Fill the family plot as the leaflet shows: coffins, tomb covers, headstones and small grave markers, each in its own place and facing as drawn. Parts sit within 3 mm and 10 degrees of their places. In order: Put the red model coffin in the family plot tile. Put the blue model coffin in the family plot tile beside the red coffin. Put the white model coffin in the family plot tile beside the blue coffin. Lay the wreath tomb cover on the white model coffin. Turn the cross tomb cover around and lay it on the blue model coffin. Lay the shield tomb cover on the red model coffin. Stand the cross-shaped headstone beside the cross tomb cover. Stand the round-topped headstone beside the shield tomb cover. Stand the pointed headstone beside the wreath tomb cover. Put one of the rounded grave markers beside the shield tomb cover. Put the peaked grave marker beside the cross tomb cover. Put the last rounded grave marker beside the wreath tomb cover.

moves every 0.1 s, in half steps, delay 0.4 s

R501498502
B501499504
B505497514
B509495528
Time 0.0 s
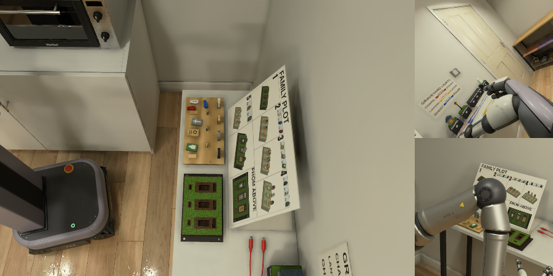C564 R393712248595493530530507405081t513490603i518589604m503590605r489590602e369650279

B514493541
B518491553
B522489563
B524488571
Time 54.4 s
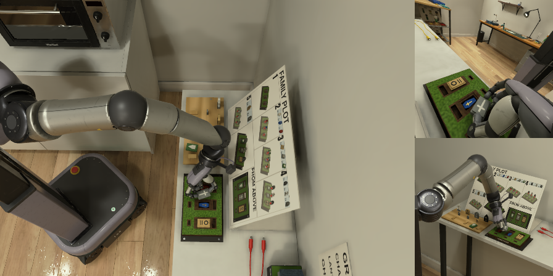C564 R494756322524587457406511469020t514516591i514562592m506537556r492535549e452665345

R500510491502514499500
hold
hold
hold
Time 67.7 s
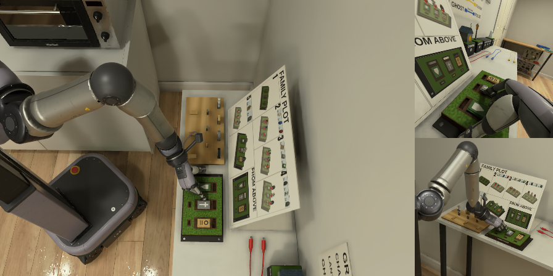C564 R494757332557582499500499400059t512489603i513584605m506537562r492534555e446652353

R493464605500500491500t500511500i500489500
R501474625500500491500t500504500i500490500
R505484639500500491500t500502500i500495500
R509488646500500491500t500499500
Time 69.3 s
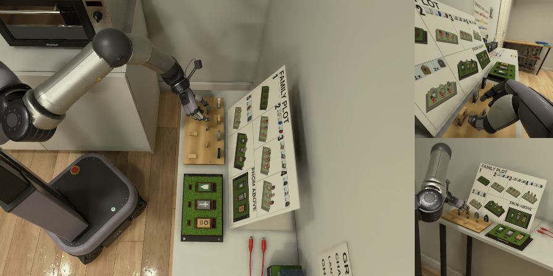C564 R498749394568573498498499400019t513517604i513561605m506537562r492534555e440659384

hold
hold
hold
R498498501
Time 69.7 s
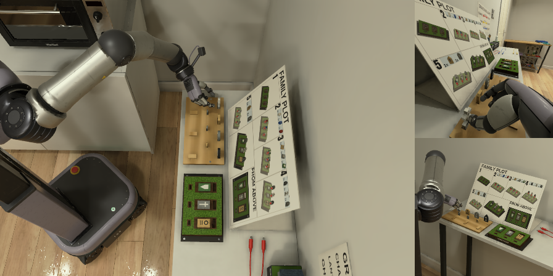C564 R501751407570571498498499400019t513517604i513562605m506537562r492534555e439668391

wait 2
R507506501500500496500
R515514503501500493500
R520520503
R520518503
R514514502
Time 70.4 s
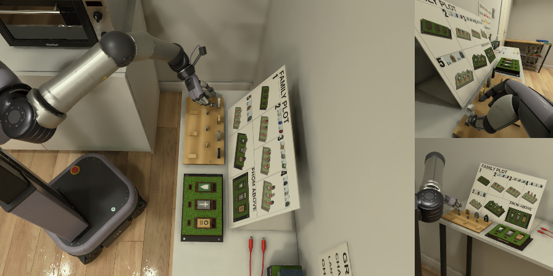C564 R502752408570571499498500400019t513517604i513562605m506537562r492534555e440669392

R511510499t500503500i500496500
R504504500499500503500t500504500i500495500
R502500499i500495500
R500498500500500504500t500503500i500495500
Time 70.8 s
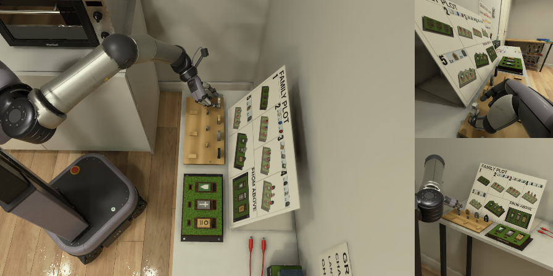C564 R505755408572569499498500400019t513517604i513562605m506537562r492534555e440673393

Rt500503500i500495500
Rt500501500i500497500
Rt500503500i501496499
Rt500507498i501492497m500500498r500500498
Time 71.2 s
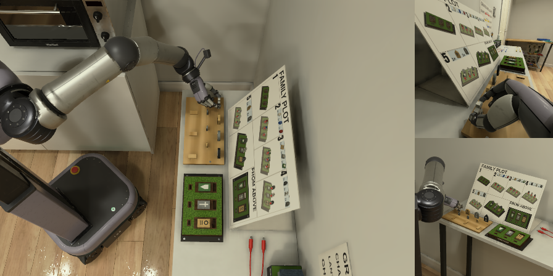C564 R506756408572569499498500400014t513520604i513557605m506537562r492534555e441675393

Rt501511497i502490496m500500497
Rr500500497
Rt501512497i502490497m500500497
R496498500i501490498r500500498
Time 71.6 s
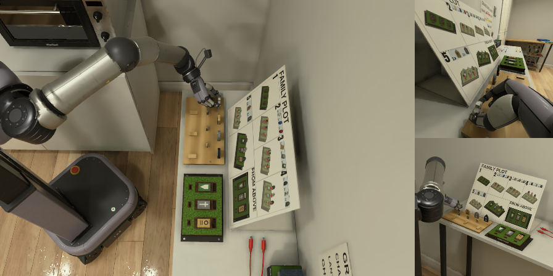C564 R506756408571570499498500400012t513521604i513555606m506537562r492534555e441675392

R495496498t501511498m500500497r500500498
hold
Rm500500497r500500498
hold
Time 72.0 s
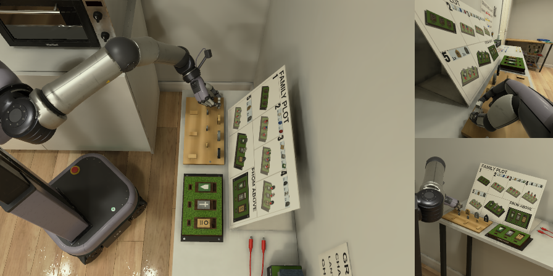C564 R506756408571571499498500400011t513522604i513554605m506537559r492534552e441675392

Rm500500498r500501498
hold
hold
R497482499m500501499r500501499
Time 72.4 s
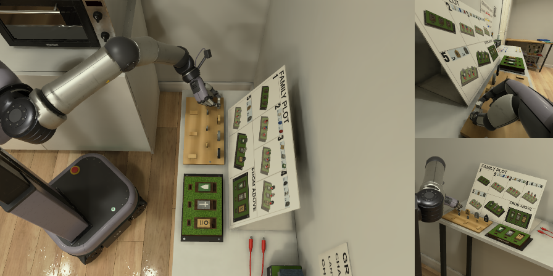C564 R506756408571571499498500400011t513523604i513554605m506537555r492534550e441675392

R498464496
R498442479501500502500
R497428454502500504500e499422462
R497430419503500505500
R495442388505502509500
R494458369505502511500
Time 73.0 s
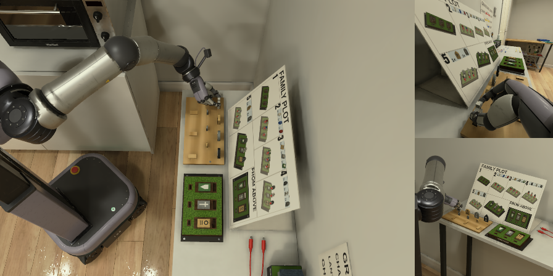C564 R506754408571571499498500400011t513523604i513554605m506538553r492535548e441673392

R491472359505502511500
R490482357505502511500
R489488355505502511500
R491490354505502511500
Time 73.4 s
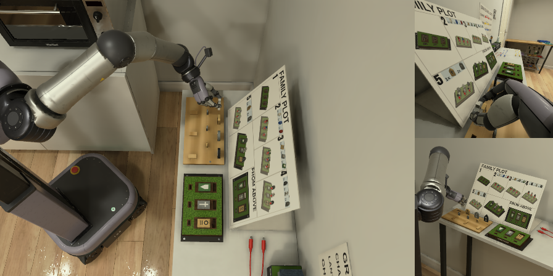C564 R506744398569572500499501400011t513523604i513554605m506538553r492535547e441661384

R491494354505502511500
R493496353504502512500e491470408
R493500353504504512500
R493502353504504512500
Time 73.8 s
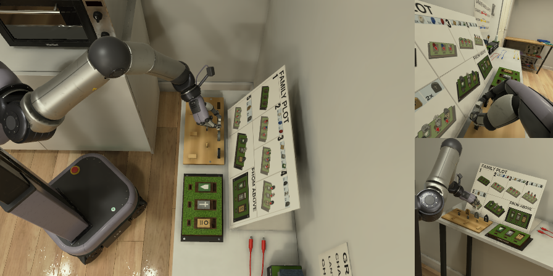C564 R505741377565576502498504400011t513523604i513554605m506538553r492535547e442650369

R491504354505502511500
R493508353505502511500
R492514356505502511500e489496443
R492524369505502509500e499504467
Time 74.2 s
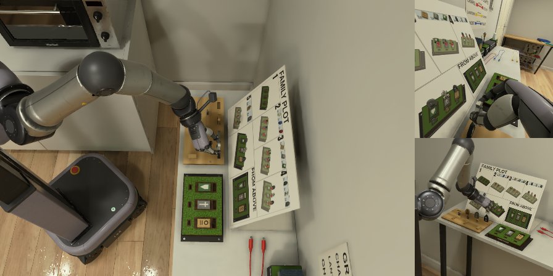C564 R505740354560580503496507400011t513523604i513554605m506538553r492535547e441645354

R495532388505502509500e506514477
R496538421
R498540452
R497530477
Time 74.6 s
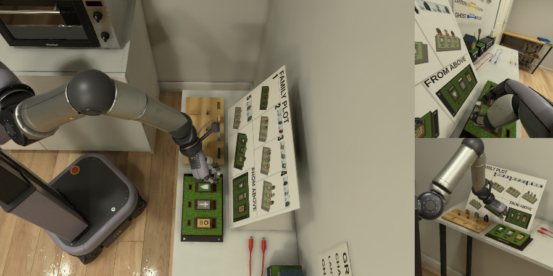C564 R504742332556583505495509401011t513523604i513554605m506538553r492535547e439643341

R498518492
hold
hold
hold
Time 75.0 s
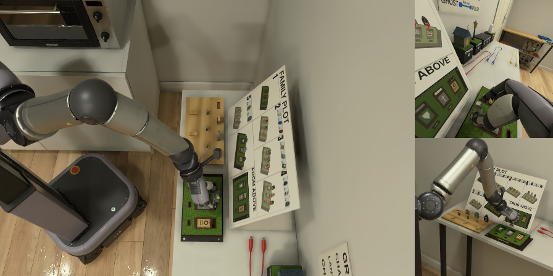C564 R503747317552585506494511401011t513523604i513554605m506538553r492535547e440646338

hold
hold
hold
R499498503
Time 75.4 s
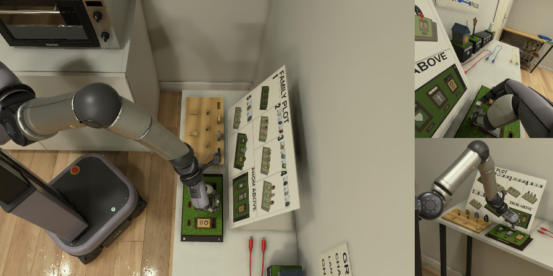C564 R503750316552585506494511401011t513523604i513554605m506538553r492535547e441648338

hold
hold
R499498503
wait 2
R498504501502498504500
R498508501503496505500
R502510499
R503508496
R501504497496498496500
R495502498494498488500
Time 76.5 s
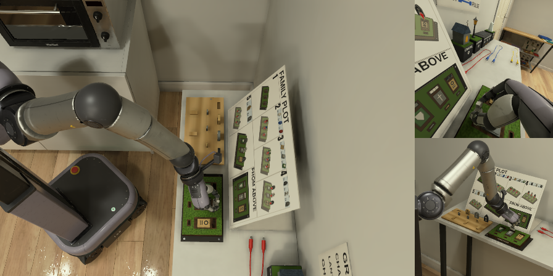C564 R503750316552585507494512401011t513523604i513554605m506538553r492535547e442648338

R490504503489498479500
R485506505486498471500
R482510509484498468500
R483512511483498466500
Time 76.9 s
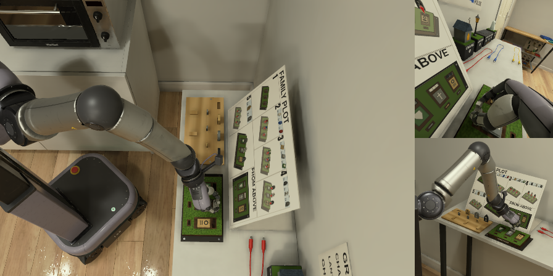C564 R504752316551586507495511401011t513523604i513554605m506538553r492535547e442649337

R488508511486498473500
hold
hold
hold
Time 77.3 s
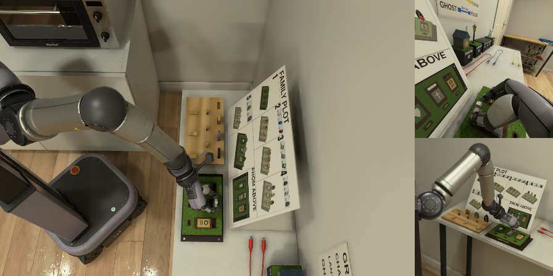C564 R502753316562578502497504400011t513523604i513554605m506538553r492535547e444651337

hold
hold
R498498501501500497500t500508498i501492498
Rt500503499i500497499
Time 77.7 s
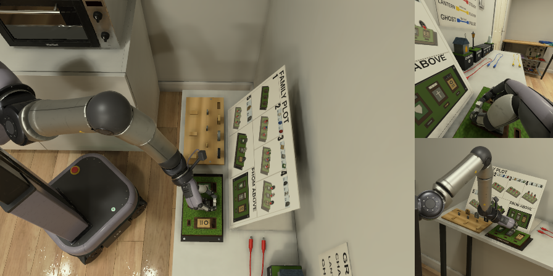C564 R501753317569572499498500400011t513523604i513554605m506538553r492535547e446654337

Rt500499500i500501500
R498498501501500497500t500498500i500502500
Rt500497500i500503500
R496498502t500496500i500504500
R492490502499500503500i500505500m500499504r500499503
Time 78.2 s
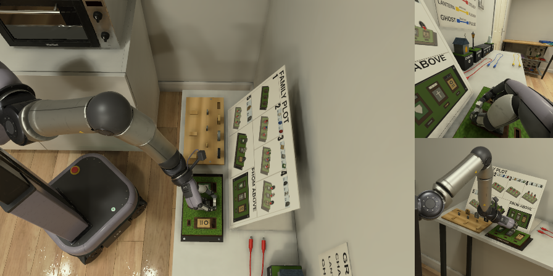C564 R501753317570571499498500400012t513522604i513555605m506538553r492535547e446654337

R482482505500500504500m500498506r500498505
R477472521499500507500t500498500i500503500m500499506r500498505
R473468543500500509500t500498500m499500505r500500505
R477472579500500513500m499500504
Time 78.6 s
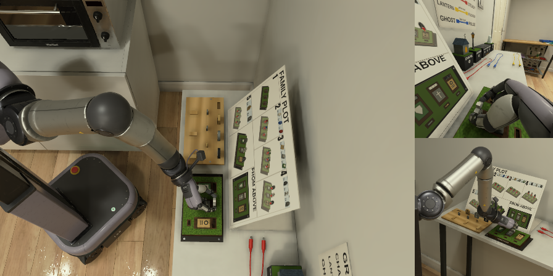C564 R501753317571571499498500400017t513519604i512558605m506538553r492535547e446654336

R485478608500500518500
R493486632500500518500r500500501
R497492640499500516500
R500496646501500511500
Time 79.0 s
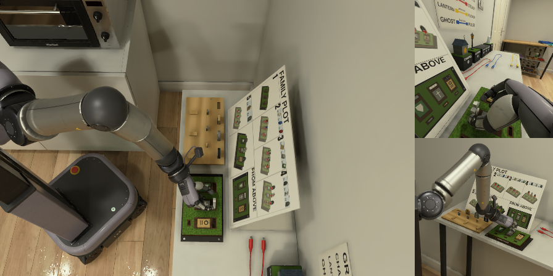C564 R498750319569573499498500400020t513516604i512563605m506536560r492533553e444650338

R500500646
R501502648502500499500
R503506647501500493500
R506512636501500488500
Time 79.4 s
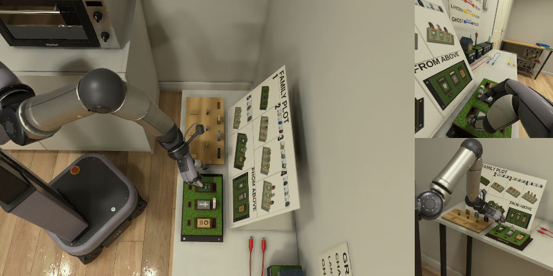C564 R497748337562578499498500400021t513516604i513563606m505536562r492534555e443647347

R510520622499500485500
R517530590500500487500
R519534560501500488500
R515526530
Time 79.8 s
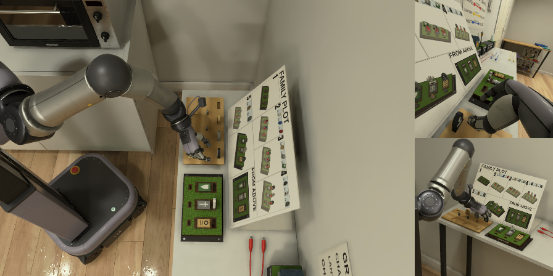C564 R497748359561579499498500400021t513516604i513563606m505536562r492534555e444650359

hold
R503504505
hold
hold
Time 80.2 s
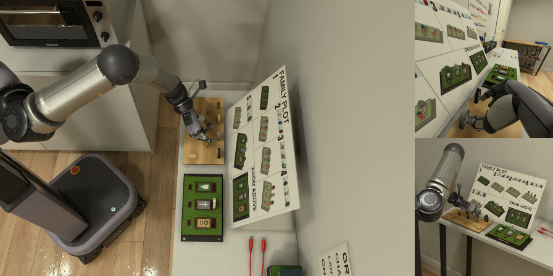C564 R500752375567574498497500400021t513516604i513563606m505536562r492534555e446658371

hold
hold
hold
R497498499
hold
